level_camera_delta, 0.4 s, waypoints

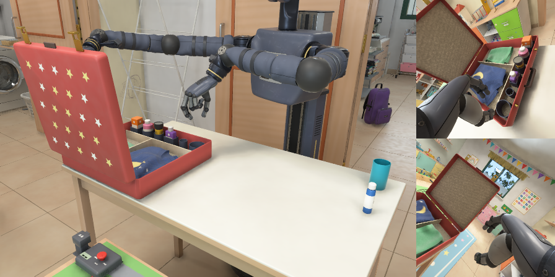R -481 271 1263, -12 87 -48, -22 -49 -84, 57, tips 15 11 125, 23 82 125, 7 83 125, -10 41 66, -21 39 59. L -40 369 1102, 0 100 0, 95 0 30, 33, tips 15 -23 124, 24 -71 125, 6 -71 125, -10 -40 66, -21 -39 59. Base. Camera 533, 0 38 92, 100 0 0

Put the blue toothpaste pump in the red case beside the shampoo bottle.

R500500500500500500501t500500500i500500500r500500500l500500500 L623497411500487500499t500499500i500500500m501500499r500500500l500500500 B500500500
